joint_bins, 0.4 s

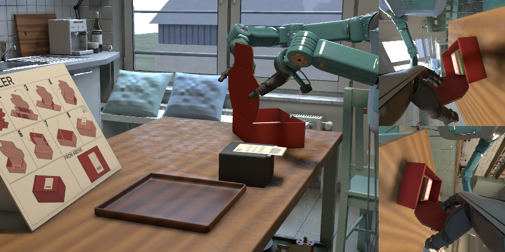R joints 87 43 -78 76 131 -54 -126, 620 -134 1020, 65 44 -62, -55 83 0, 79, tips 15 -1 125, 21 92 125, 4 94 125. L joints 72 38 -49 74 111 -68 -120, 621 148 1021, 65 -45 -62, 56 83 0, 78, tips 15 0 124, 21 -94 126, 4 -93 125. Torso joints 286. Base. Camera 1079 1603 1253, -18 -96 -21, -98 18 0

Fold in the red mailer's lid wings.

128 127 128 128 128 128 128 174 128 130 128 128 122 128 128 123 128 128 128 128 128 128 128 128 170 128 123 128 128 131 128 128 133 128 128 128 128 128
